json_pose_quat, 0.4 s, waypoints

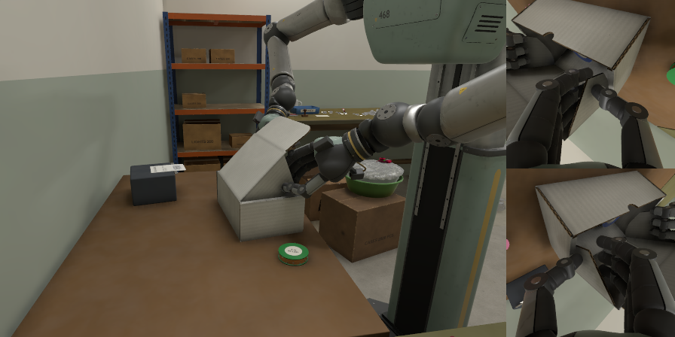R 419 -130 111, 55 59 -59, -28 80 53, 20, tips 0 -20 144, 23 17 147, 0 17 146, -23 17 147. L 421 56 112, 57 -58 -58, 26 80 -54, 0, tips 0 10 144, 23 -6 147, 0 -7 147, -23 -7 147. Base. Camera 693 623 340, -31 -90 -30, -95 33 1
{"right": {"position": [0.419, -0.130, 0.111], "rotation": [0.322, -0.045, 0.892, 0.315], "gripper": 0.020, "thumb": [0.000, -0.020, 0.144], "index": [0.023, 0.017, 0.147], "middle": [0.000, 0.017, 0.146], "ring": [-0.023, 0.017, 0.147]}, "left": {"position": [0.421, 0.056, 0.112], "rotation": [0.334, 0.031, 0.888, -0.314], "gripper": 0.000, "thumb": [0.000, 0.010, 0.144], "index": [0.023, -0.006, 0.147], "middle": [0.000, -0.007, 0.147], "ring": [-0.023, -0.007, 0.147]}, "base": [0.000, 0.000, 0.000]}

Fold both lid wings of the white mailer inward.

{"right": {"position": [0.415, -0.130, 0.114], "gripper": 0.026, "thumb": [0.000, -0.025, 0.145], "middle": [0.000, 0.018, 0.147]}, "left": {"position": [0.421, 0.055, 0.111], "rotation": [0.332, 0.031, 0.888, -0.315], "thumb": [0.000, 0.006, 0.143], "index": [0.023, -0.001, 0.145], "middle": [0.000, 0.001, 0.143], "ring": [-0.023, -0.001, 0.144]}}
